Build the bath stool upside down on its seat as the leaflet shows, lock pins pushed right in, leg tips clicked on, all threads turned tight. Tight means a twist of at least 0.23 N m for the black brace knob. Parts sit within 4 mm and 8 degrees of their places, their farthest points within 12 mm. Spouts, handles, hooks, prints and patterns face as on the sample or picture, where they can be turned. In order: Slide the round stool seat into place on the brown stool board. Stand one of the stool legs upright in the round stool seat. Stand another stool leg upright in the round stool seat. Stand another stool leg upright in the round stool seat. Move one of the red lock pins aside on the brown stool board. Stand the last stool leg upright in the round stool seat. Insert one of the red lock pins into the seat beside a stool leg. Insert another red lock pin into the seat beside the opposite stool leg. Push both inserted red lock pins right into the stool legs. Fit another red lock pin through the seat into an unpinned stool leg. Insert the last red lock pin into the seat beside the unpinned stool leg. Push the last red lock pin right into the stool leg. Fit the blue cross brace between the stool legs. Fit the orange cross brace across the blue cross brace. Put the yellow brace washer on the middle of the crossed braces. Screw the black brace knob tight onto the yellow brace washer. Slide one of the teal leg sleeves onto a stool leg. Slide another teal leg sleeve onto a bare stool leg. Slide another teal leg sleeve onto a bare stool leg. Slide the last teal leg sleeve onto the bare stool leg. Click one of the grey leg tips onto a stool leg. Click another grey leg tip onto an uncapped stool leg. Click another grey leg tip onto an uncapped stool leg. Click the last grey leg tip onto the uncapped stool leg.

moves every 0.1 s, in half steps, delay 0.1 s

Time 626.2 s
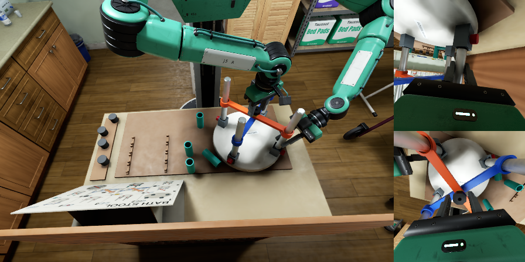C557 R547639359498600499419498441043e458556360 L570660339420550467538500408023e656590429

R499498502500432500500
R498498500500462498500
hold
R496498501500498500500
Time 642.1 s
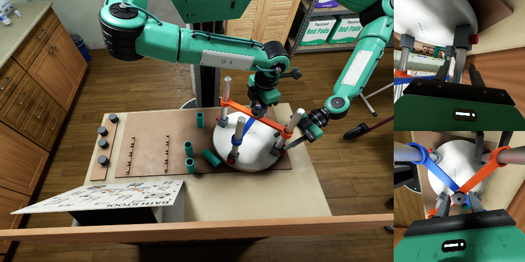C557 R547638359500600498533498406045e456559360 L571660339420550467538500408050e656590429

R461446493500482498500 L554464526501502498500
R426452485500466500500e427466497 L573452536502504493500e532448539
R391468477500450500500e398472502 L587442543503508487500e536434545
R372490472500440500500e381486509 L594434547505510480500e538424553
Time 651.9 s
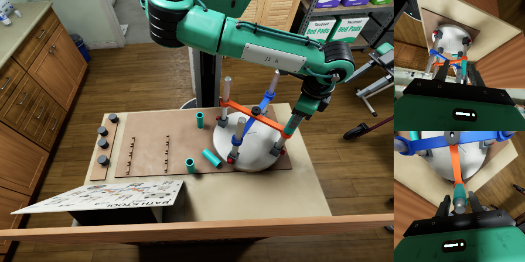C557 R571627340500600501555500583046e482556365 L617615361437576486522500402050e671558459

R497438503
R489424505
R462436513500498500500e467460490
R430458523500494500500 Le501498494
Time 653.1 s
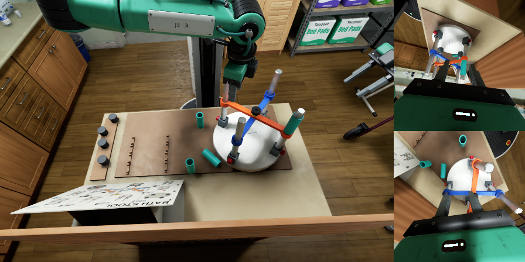C557 R521610356500600499542501591046e431541361 L617615361437576486522500402050e671557459

R382546556502486500500
R401572559500486502500e414534527
R432598560500486502500e450546516 Le499508496
R462614557500488500500e481560505
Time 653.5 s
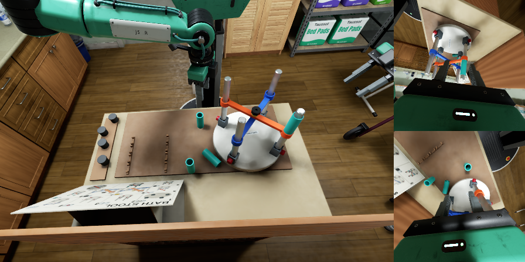C557 R498622367500600499533501594046e408546367 L617614361437576486522500402050e671557459

R482626554500488500500
R492624549500488500500
R496620544500490500500
R496608536500492500500e522566499
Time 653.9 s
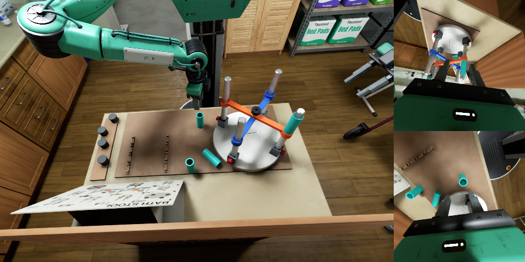C557 R495648378500600500524501597046e406560368 L617615361437576486522500402050e671558459

R497578521
R498548511
R497522503
R499508502
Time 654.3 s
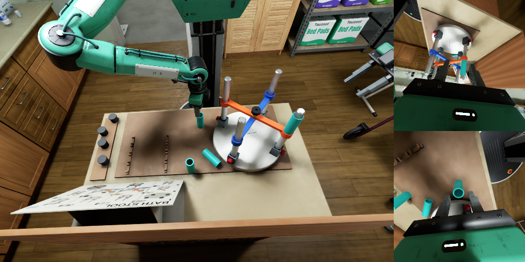C557 R494663381499600500522501598046e410571368 L617615361437576486522500402050e671558459

hold
hold
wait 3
R498508499
R497520497
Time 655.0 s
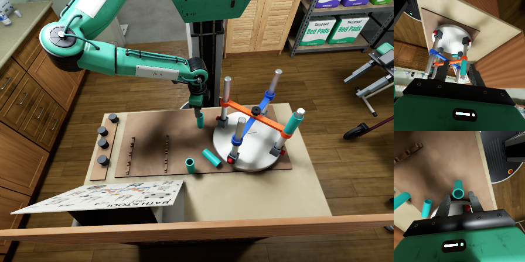C557 R494664381500600499522501598046e410572368 L617615361437576486522500402050e671558459

R498532499
R498538499
R498536500
R499528502
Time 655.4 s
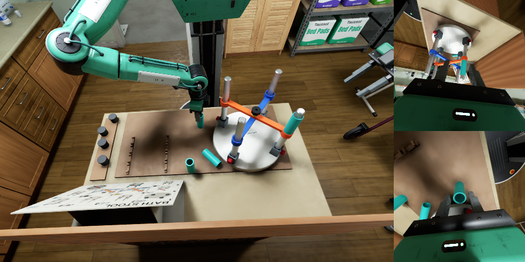C557 R494671380499600500522500598046e411576369 L617615361437577486522500402050e671558459

R499516502
hold
hold
hold
R498498500500500500481
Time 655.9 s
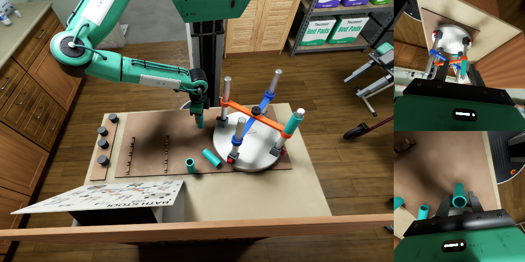C557 R494674381500600500522501598046e411579369 L617615361437576486522500402050e671558459

hold
hold
R499498502
R499488502
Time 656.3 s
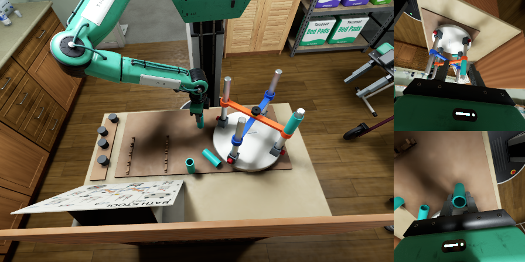C557 R494674380499600500522500598031e411578369 L617615361437576486522500402050e671558459

R499474502e499478494
R500444498
R502410493498504500500
R507382488500506500500
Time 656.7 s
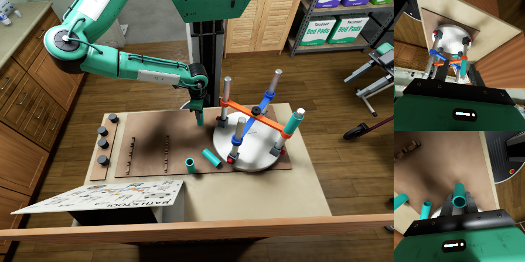C557 R495666380500600499522501598031e411574368 L617615361437576486522500402050e671558459

R510368481500508500500e490420492
R511364477500510500500e499416494
R511362477500510502500
R511362479500510502500
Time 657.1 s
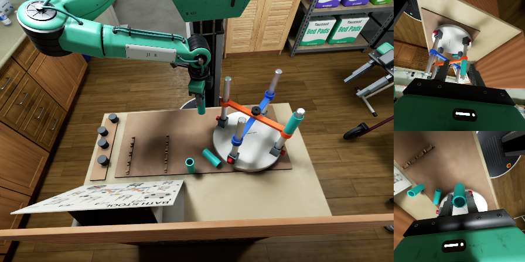C557 R497638376499600499529501596031e408559367 L617614361437576486522500402050e671558459

R511364479500510500500
R518364479500510500500e507426502
R529366483500510500500e523424501
R550374492500512502500e546428493
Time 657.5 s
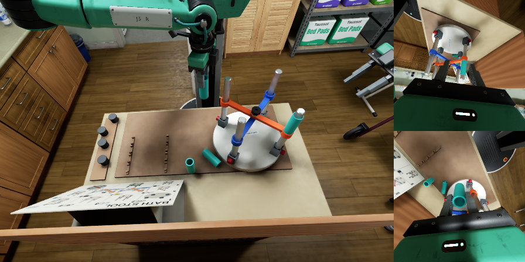C557 R501610371499600499536501593031e408543367 L617615361437577486522500402050e671558459

R575388502500514502500e573434486
R598412513500514500500e599448482
R615438523498512500500e621458483
R625462533498512500500e632470486
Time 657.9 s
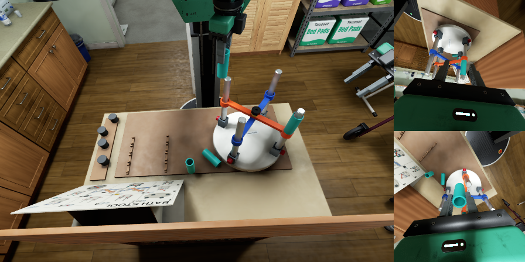C557 R518588372498600500545501589031e423528365 L617615361437577486522500402050e671558459

R629480538500510500500e638482493
R629492540500510498500e638492501
R629496540500510498500e636496510
R619502539500510498500e623502515
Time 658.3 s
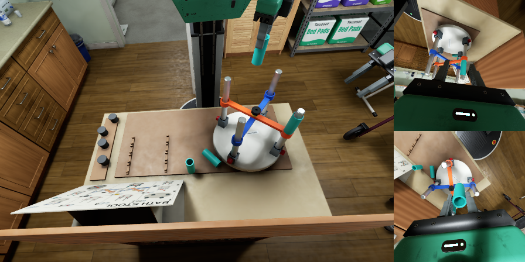C557 R546584379497600499552502586031e452523364 L617615361437576486522500402050e671558459

R596510532500508498500e603506518
R565520521
R529530509500502498500
R505528503
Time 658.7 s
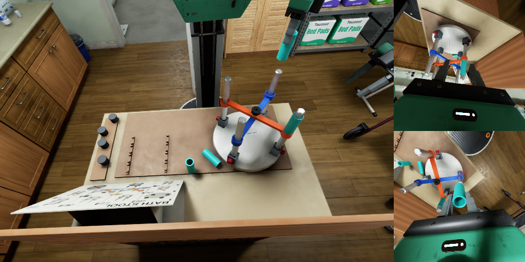C557 R565587385497600499555502583031e474523367 L617615361437576486522500402050e671558459

R496516501
hold
hold
hold
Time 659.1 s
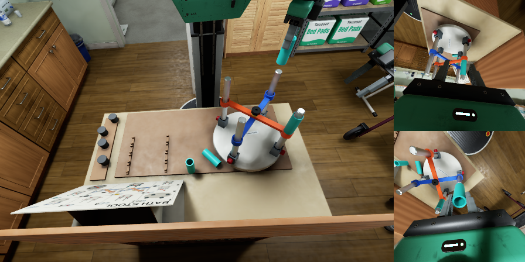C557 R565590385498600499556502583031e475526367 L617614361437577486522500402050e671558459

hold
hold
hold
hold
R498506500
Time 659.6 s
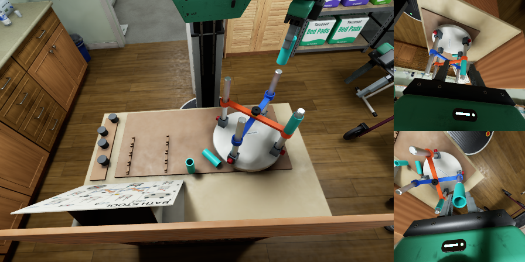C557 R565590385498600499556502583031e475526367 L617615361437577486522500402050e671558459

R500516500
R500524498
R500528498498500500500
R498528499
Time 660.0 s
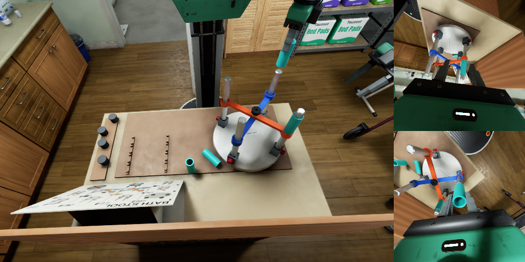C557 R566594385498600499556502583031e475528367 L617615361437576486522500402050e671558459

R498526500
R498522500
R498524500
R497538503
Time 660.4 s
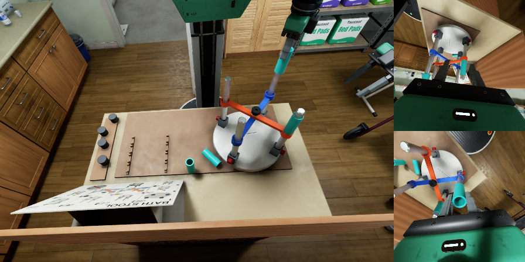C557 R566600384497600499556503583031e476531366 L617615361437576486522500402050e671558459

R497554503e510526498
R497564503e510528498
R496566501
R496568501
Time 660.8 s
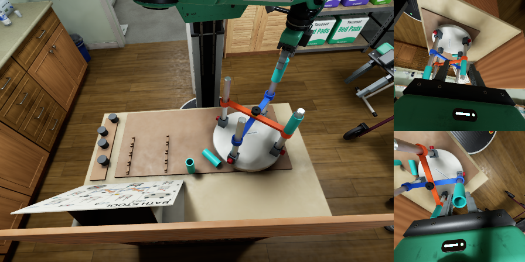C557 R566610384497600499556503583031e477536365 L617615361437577486522500402050e671558459

R496566501
R499554502
R499540502
R499520502
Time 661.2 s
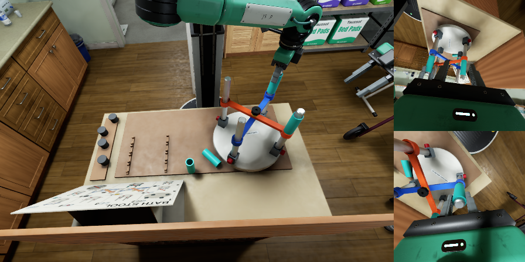C557 R565624384497600499556503583031e479544365 L617615361437577486522500402050e671558459

hold
hold
hold
R498504500500500500515
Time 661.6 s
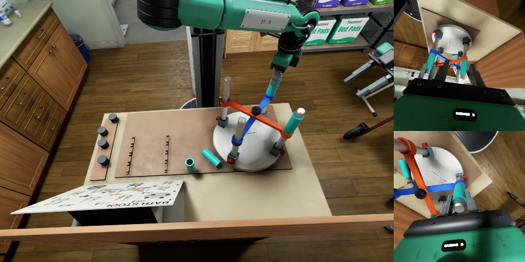C557 R566626384498600498556503583031e479545365 L617615361437577486522500402050e671558459

hold
hold
R497496503
R497488503
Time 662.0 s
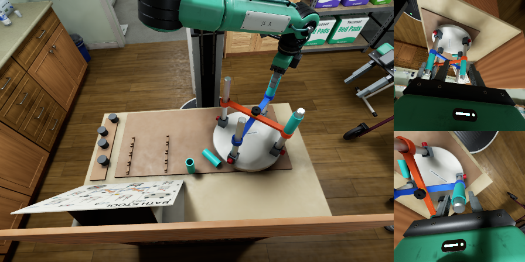C557 R566627384497600499556503583046e479546365 L617615361437576486522500402050e671558459

R497476503
R497456503e499472502
R496434501
R488416493
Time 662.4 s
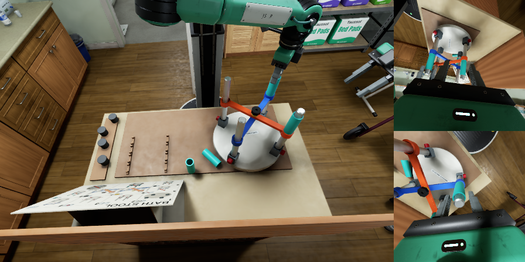C557 R565621384497600498556503583046e479543365 L617615361437576486522500402050e671558459

R469414481
R446416466500498500500
R426416450500496500500e420456491
R411428438e407464492
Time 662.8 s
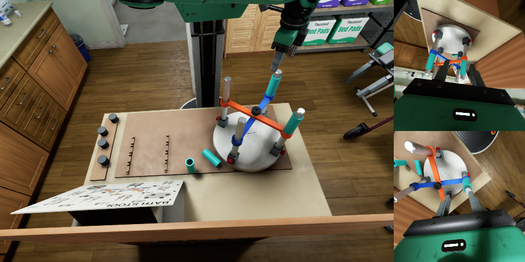C557 R558603378498600498555503584046e470534364 L617615361437576486522500402050e671558459

R401450432500498500500e395478493
R399486432500496500500e400502494
R401526434500496500500e408524494
R409562438500496500500e416542494
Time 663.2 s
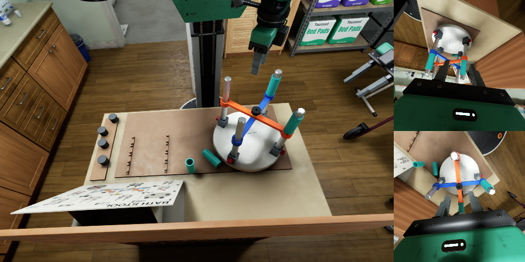C557 R538596364498600498553502585046e448528362 L617615361437577486522500402050e671558459

R416584442e425552496
R421592445500498500500e438552499
R421594447500496500500
R422592449
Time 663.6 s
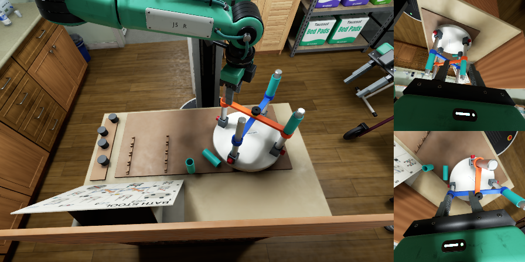C557 R520614351498600499551502586046e431538361 L617615361437576486522500402050e671558459

R422592449
R421592447500498498500e451548510
R423592447500496498500
R423592445
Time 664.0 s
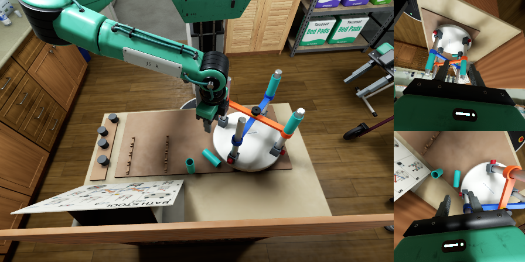C557 R504634340499600499549501587046e419549363 L617615361437577486522500402050e671558459

R423592445498498500500
R428590450498498500500
R438588458e486544510
R458574471500498498500e499536504
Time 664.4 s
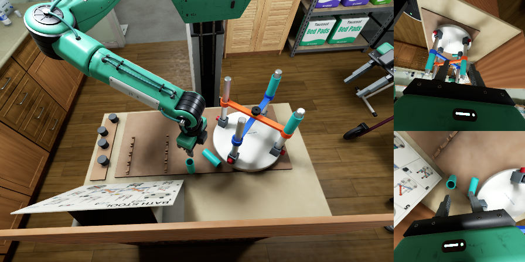C557 R489653328499600499547501588046e412560366 L617614361437577486522500402050e671559459

R480552486
R494532499
R500510500498500500500
hold
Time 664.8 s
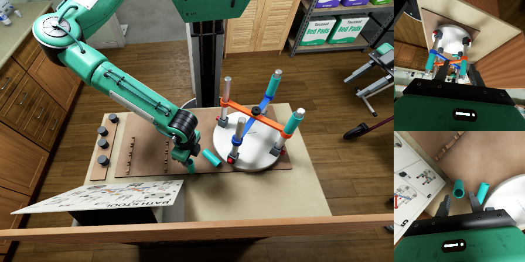C557 R485664325499600499546501589046e411566367 L617615361437576486522500402050e671558459

R499498502
hold
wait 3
R496508501
R494518499
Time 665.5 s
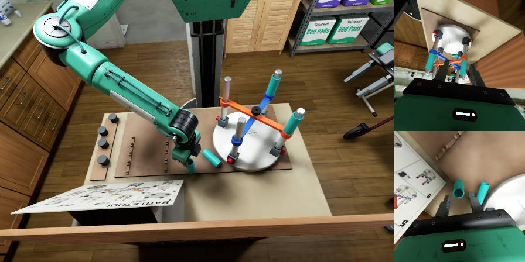C557 R485664325499600499546501589046e412566366 L617615361437576486522500402050e671558459

R494532499
R496538499
R499536502
R499526502500500500500
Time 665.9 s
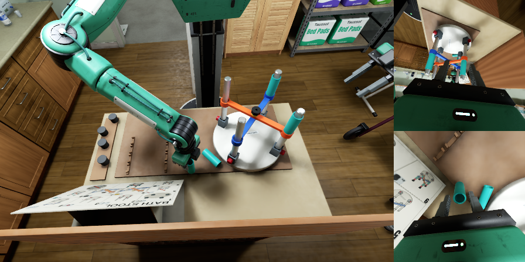C557 R484671325499600499546501589046e413570367 L617615361437577486522500402050e671558459

R499514502
hold
hold
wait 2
R499498502500500500481
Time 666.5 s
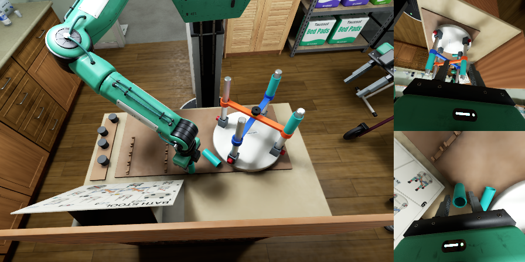C557 R484674325499600499546501589046e414573367 L617615361437576486522500402050e671558459

hold
hold
hold
R498496500
R498486500
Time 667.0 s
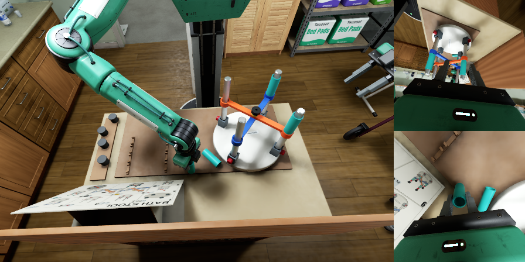C557 R484674325499600499546501589031e414573367 L617615361437576486522500402050e671558459

R499468502
R505438505e495464495
R516410506e498450492
R529390507500502500500e504442491
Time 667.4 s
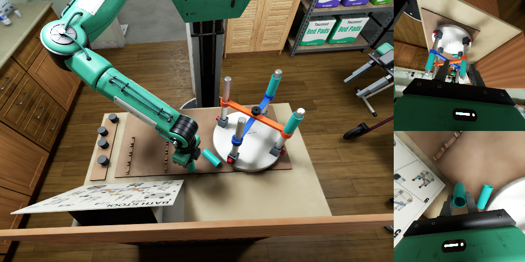C557 R485667325499600499546501589031e413569367 L617615361437577486522500402050e671558459

R540382513500504500500e508444492
R547378513500504500500e518440489
R548376513502504500500e522440490 Le500498492
R547376513502504500500e527444491
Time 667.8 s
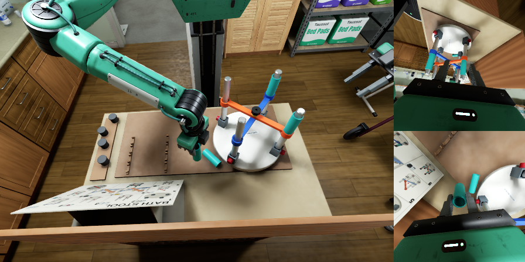C557 R493643327499600499548502588031e413556365 L617615361437576486522500402050e671558459

R547376513500504500500e531440492
R547380515500504500500e533444494
R547378513500504500500e538444495
R547378513500504500500e537440499
